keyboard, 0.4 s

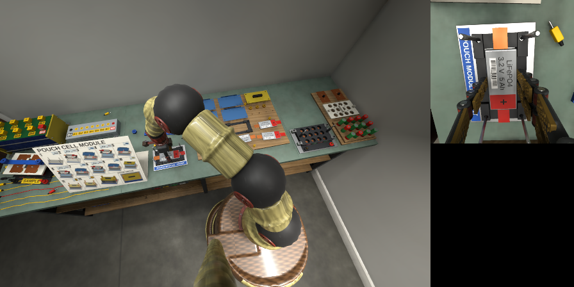R -271 906 381, -2 100 -1, -22 1 98, 54. Camera 942, 0 89 45, 100 0 0

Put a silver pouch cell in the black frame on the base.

> z15
